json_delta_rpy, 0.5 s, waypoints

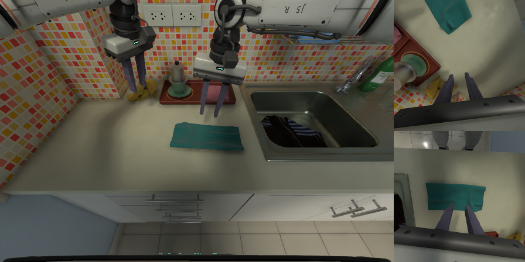R 507 -40 120, -3 12 -99, 16 98 12, 36. L 604 210 158, 11 18 -98, -87 50 0, 35. Base. Head 0 49. Camera 148 0 428, 66 0 -75, 0 -100 0

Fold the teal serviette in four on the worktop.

{"right": {"position": {"x": -0.3, "y": 10.6, "z": 0.3}, "rotation": {"roll": -1.4, "pitch": -2.2, "yaw": 5.1}}, "left": {"position": {"x": 3.4, "y": 8.6, "z": 3.0}, "rotation": {"roll": 1.5, "pitch": -0.5, "yaw": -2.0}}, "base": {"forward": 0.0, "left": -0.1, "turn_left": 0.0}}
